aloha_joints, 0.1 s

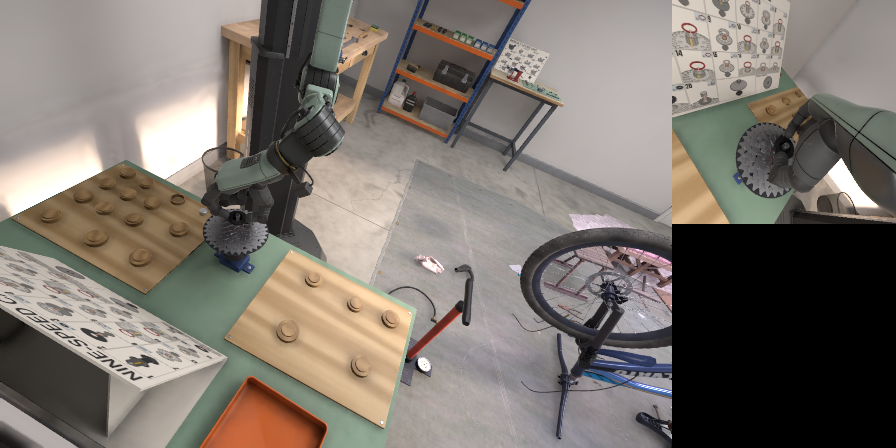R joints 26 9 98 -38 -103 79, 440 -313 145, 0 -1 -100, -42 -91 1, 17, tips 23 31 129, 23 81 131, 8 53 76, -13 51 67. Torso joints 820. Base. Camera 900 -448 637, -56 48 -68, 43 87 26
[0.452, 0.156, 1.705, -0.670, -1.789, 1.382, 0.15, 0.023, 0.031, 0.129, 0.023, 0.081, 0.131, 0.008, 0.053, 0.076, -0.013, 0.051, 0.067, 0.820, 0.000, 0.000, 0.000]

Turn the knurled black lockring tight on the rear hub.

[0.448, 0.247, 1.582, -0.679, -1.952, 1.633, 0.02, 0.022, 0.036, 0.127, 0.024, 0.072, 0.127, 0.008, 0.053, 0.077, -0.013, 0.051, 0.067, 0.820, 0.000, 0.000, 0.000]
